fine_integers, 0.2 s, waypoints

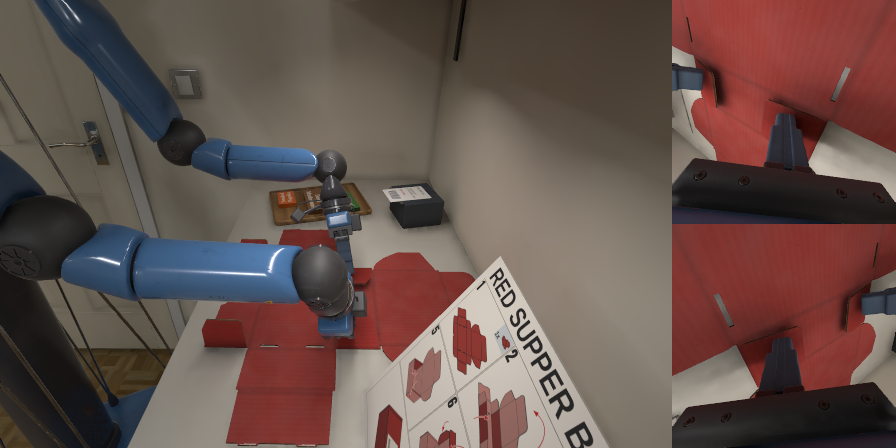R 628 -29 29, 14 50 -85, -6 87 50, 0. L 617 128 26, 21 -48 -85, -6 86 -50, 0. Base. Camera 657 -509 518, -9 86 -51, 100 10 -1
62807,-2927,2910,-401,28909,7775,0,61735,12766,2616,-1749,28477,-7573,0,0,0,0

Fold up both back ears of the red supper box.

61338,-3412,6622,-476,29024,7164,0,61098,12780,4507,-1722,28575,-7248,0,3,3,0
